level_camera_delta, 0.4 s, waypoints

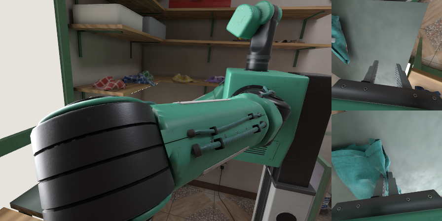R -107 507 770, -25 97 -8, -31 -16 -94, 7. L -179 480 518, -2 89 45, -30 42 -86, 41. Base. Camera 1387, 1 28 96, 100 -5 0

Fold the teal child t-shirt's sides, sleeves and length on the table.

R501498501499500500499 L500500500 B500500500
